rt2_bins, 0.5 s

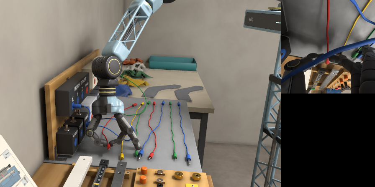R 808 205 37, -1 29 -96, -100 0 1, 4, tips 0 -16 158, 30 104 173, 0 11 161, -30 101 174. Base. Camera 880 1143 529, -18 -94 -30, -98 18 4

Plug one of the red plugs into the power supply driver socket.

0 58 147 163 127 134 105 255 128 133 125 128 121 130 128 121 122 128 127 128 128 128 128
